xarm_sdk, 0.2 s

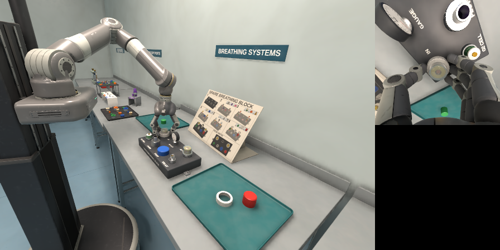R 486 81 77, -3 1 -100, -95 30 3, 51, tips 0 -37 176, 30 31 177, 0 38 178, -30 30 177. Base. Camera 355 -786 487, 26 88 -39, 96 -27 4
arm.set_servo_cartesian([485.9, 80.8, 76.9, 178.3, -0.1, -107.4])
arm.set_gripper_position(286)
arm.move_thumb(0.0, -36.8, 176.1)
arm.move_index(30.3, 30.6, 177.2)
arm.move_middle(0.0, 37.7, 178.5)
arm.move_ring(-30.3, 30.1, 177.2)
base.move(0.0, 0.0, 0.0)

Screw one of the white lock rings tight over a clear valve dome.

arm.set_servo_cartesian([485.4, 80.0, 76.5, 178.2, -0.2, -107.3])
arm.set_gripper_position(202)
arm.move_thumb(0.0, -32.1, 175.0)
arm.move_index(30.3, 30.8, 177.3)
arm.move_middle(0.0, 31.8, 177.3)
arm.move_ring(-30.3, 29.7, 177.3)
